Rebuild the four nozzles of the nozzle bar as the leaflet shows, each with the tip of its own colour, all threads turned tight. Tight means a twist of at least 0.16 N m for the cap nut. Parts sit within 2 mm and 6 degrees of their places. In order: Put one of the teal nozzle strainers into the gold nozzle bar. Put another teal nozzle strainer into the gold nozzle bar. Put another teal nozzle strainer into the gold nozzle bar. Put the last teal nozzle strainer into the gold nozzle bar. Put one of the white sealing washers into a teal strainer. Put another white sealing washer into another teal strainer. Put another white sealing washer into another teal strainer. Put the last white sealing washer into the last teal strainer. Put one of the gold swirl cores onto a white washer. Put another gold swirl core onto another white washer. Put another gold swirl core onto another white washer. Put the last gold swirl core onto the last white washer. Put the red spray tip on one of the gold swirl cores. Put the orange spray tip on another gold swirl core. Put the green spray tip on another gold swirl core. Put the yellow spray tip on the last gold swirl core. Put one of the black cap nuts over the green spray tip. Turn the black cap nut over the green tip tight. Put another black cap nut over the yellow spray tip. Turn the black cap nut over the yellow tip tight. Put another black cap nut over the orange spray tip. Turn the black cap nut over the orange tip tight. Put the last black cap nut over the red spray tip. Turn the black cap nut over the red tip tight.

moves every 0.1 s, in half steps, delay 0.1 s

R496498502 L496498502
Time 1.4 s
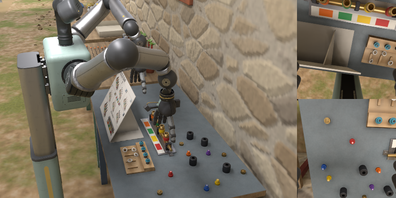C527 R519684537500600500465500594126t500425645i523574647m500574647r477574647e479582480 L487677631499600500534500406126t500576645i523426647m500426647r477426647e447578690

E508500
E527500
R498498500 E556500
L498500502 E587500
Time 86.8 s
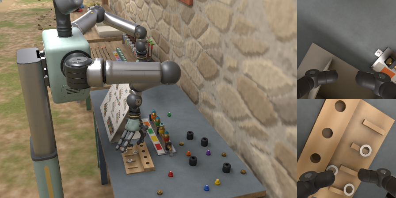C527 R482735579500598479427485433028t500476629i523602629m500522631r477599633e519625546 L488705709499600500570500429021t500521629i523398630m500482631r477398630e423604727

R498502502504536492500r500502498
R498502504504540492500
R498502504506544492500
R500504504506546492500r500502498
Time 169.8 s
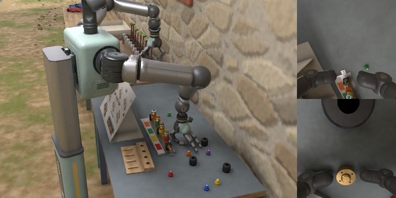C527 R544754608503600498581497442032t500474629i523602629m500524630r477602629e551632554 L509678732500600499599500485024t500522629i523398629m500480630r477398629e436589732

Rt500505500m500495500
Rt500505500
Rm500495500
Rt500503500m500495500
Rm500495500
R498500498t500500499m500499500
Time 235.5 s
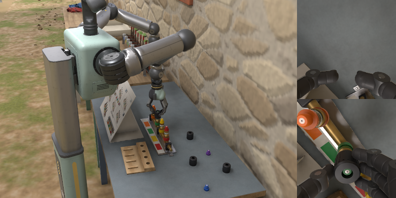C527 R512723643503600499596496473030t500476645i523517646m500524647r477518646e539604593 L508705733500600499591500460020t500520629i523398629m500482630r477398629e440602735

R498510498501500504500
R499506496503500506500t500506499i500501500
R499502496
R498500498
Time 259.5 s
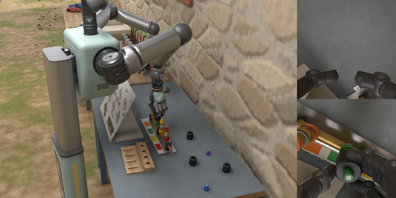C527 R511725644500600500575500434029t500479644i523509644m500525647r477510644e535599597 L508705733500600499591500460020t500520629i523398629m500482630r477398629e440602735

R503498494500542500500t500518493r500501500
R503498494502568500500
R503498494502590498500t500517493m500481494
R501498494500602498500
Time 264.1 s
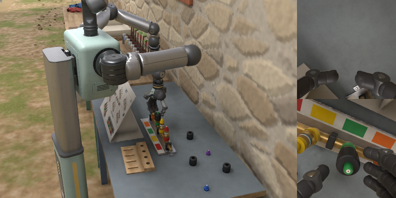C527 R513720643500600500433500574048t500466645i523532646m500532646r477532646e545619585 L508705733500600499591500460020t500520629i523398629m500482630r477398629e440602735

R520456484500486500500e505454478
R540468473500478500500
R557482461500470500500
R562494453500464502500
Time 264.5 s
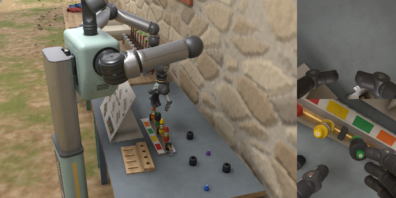C527 R519712639501600500424501565050t500466645i523533646m500533646r477533646e546608580 L508705733500600499591500460020t500520629i523398629m500482630r477398629e440602735

R557502449500460502500
R550508440500454500500
R548516425500446500500
R545522417500440500500
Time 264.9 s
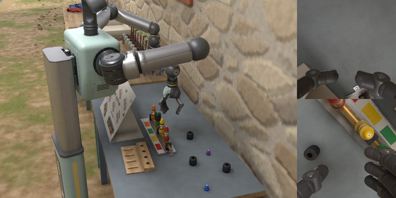C527 R532713627500600500407500537050t500465645i523533646m500533646r477533646e549606566 L508705733500600499591500460020t500520629i523398629m500482630r477398629e440602735

R541526410500436500500
R535528410500434500500
R531528411500434500500
R529528411500434502500e499526413
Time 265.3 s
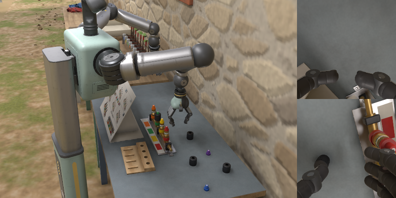C527 R540719608500600500401500489050t500465645i523533646m500533646r477533646e551607548 L508705733500600499591500460020t500520629i523398629m500482630r477398629e440602735

R529530409500434502500e493540406
R528534407500434500500e486548400
R526534406500438500500e479546407
R527534409500444500500e474542414
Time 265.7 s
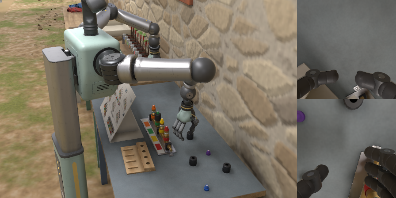C527 R547726588500600500417500444050t500465645i523533646m500533646r477533646e549614527 L508705733500600499591500460020t500520629i523398629m500482630r477398629e440602735

R527536413500450500500e471532422
R521534428500462500500e475524442 Le504504499
R515530447500474500500e479524459
R508520469500484498500e487520476
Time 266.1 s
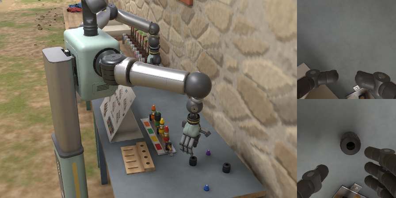C527 R553734570500600500440500420050t500465645i523533646m500533646r477533646e543621510 L508705733500600500591500460020t500520629i523398629m500482630r477398629e440602735

R502514484500490498500
R501508494
hold
hold
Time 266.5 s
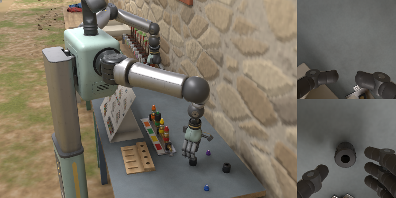C527 R554737567500600500445500416050t500465645i523533646m500533646r477533646e541624506 L508705733500600500591500460020t500520629i523398629m500482630r477398629e440602735

hold
hold
R496498501
R496498503
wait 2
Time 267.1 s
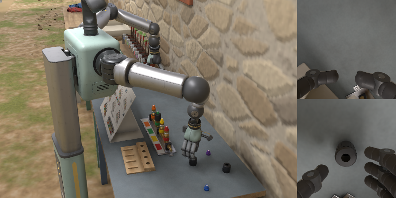C527 R553737567500600500445500416050t500465645i523533646m500533646r477533646e541624507 L508705733500600500591500460020t500520629i523398629m500482630r477398629e440602735

hold
R502504498
R504512497
R504524497500500502500
R504530497
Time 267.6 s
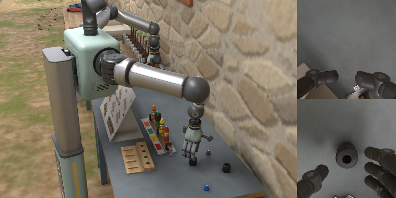C527 R554738567500600500445500416050t500465645i523533646m500533646r477533646e541625507 L508705733500600500591500460020t500520629i523398629m500482630r477398629e440602735

R502528498
R500520500
R498512500
R498506498
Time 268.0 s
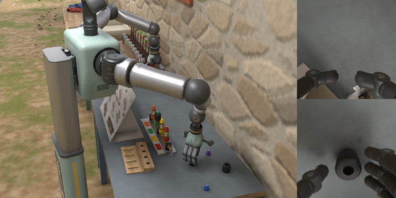C527 R555745567499600500445499416050t500465645i523533646m500533646r477533646e542628509 L509705733500600499591500460020t500520629i523398629m500482630r477398629e440602735

R498502498
hold
Rt500501500i500499500m500499500r500499500
Rt500505500i500495500m500495500r500495500
Rt500508500i500492500m500492500r500492500
Rt500511500i500489500m500489500r500489500
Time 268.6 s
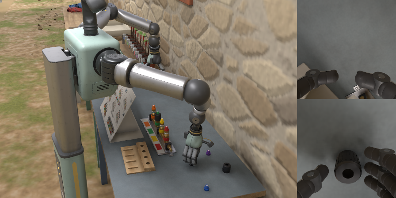C527 R555746567499600500445500416048t500466645i523532646m500532646r477532646e542628509 L508705733500600499591500460020t500520629i523398629m500482630r477398629e440602735

Rt500502500i500499500m500499500r500499500
Rt500506499i500498500m500497500r500497500
Rt500499500i500499500m500499500
Ri500496500m500499500r500495500
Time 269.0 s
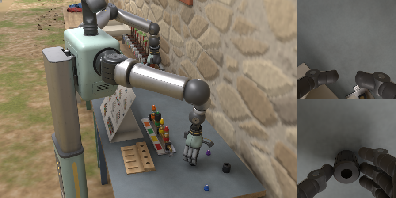C527 R555746567499600500445500416035t500473645i523526646m500526647r477525647e542628509 L508705733500600499591500460020t500520629i523398629m500482630r477398629e440602735

Ri500496500
Rt500502500i500501500m500499500r500499500
Rt500508498i500498499m500496499r500498499
Rt500513497i500496499m500493499r500496499
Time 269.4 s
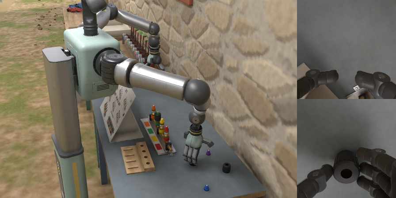C527 R555746567499600500445500416035t500473645i523522646m500525647r477521646e542628509 L508705733500600499591500460020t500520629i523398629m500482630r477398629e440602735

Rt500513496i500495499m500492498r500495498
Rt500511497i500495499m500490498
Ri500496499m500488497r500496499
Rm500487497
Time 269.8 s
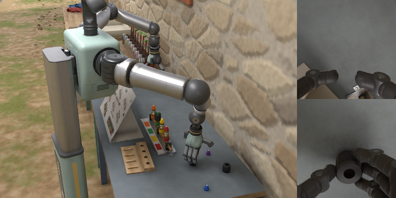C527 R555745567499600500445500416030t500478644i523519645m500526647r477517645e542628509 L508705733500600499591500460020t500520629i523398629m500482630r477398629e440602735

Rm500486497
Rt500508498i500499500
hold
Rt500507499m500487497r500500501
Ri500501500m500489497r500501500
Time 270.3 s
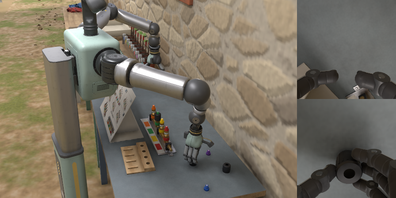C527 R555745567499600500445500416030t500478644i523516645m500526647r477515644e542628509 L508705733500600499591500460020t500520629i523398629m500482630r477398629e440602735

Rt500506499i500501501m500490498r500501501
Rt500505499i500502501m500491498r500502501
Rt500504499i500502501
Rt500503499m500492498r500502500
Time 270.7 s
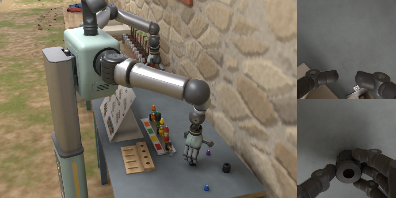C527 R555745567499600500445500416031t500478645i523517645m500526647r477516645e542628509 L508705733500600499591500460020t500520629i523398629m500482630r477398629e440602735

R498496500t500502499i500502500m500493498r500502500
R498486500500498500500r500502500
R495470509500490500500m500492498
R487454525500482498500t500506498m500491498r500499500
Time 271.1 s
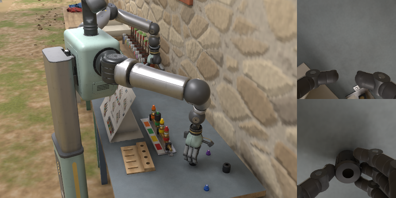C527 R555744567499600500446499416032t500476645i523519646m500525647r477518646e542628509 L508705733500600499591500460020t500520629i523398629m500482630r477398629e440602735

R478444544500470500500t500508498i500499500
R472438563500456500500t500509498i500498500m500490498r500498500e524468549
R469438573500446500500
R466440576500440500500i500498500
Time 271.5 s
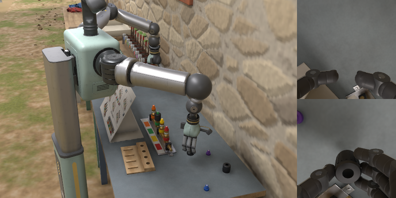C527 R551733576500600500466500406031t500477645i523519646m500525647r477517646e545622514 L508705733500600500591500460020t500520629i523398629m500482630r477398629e440602735

R464446576500438500500t500506498i500499500m500490498
R467448574500436500500t500504499i500501500m500491498
R465450572500434500500t500503499m500492498r500501500
R463452572500434500500t500502499i500502500r500502500e512462580
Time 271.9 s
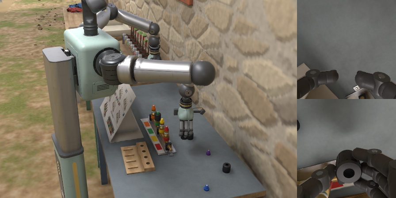C527 R544721593500600500512500401031t500478645i523517645m500526648r477516646e549616528 L508705733500600499591500460020t500520629i523398629m500482630r477398629e440602735

R459456569498438500500
R453456569500440500500
R450462562500444502500t500505499m500491498r500499500
R449470550500454502500t500507498i500499500m500490497
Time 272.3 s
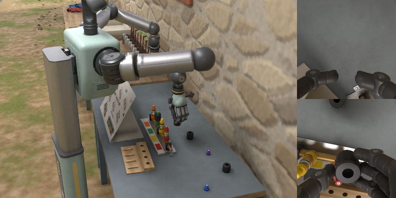C527 R535711609501600500558499418031t500476645i523519646m500525647r477518646e551608545 L508705733500600499591500460020t500520629i523398629m500482630r477398629e440602735

R445482538500460500500t500508498i500498500r500498500
R440492527502466500500
R441502519502472500500t500507498i500499500
R448512514500476500500t500506498m500492498
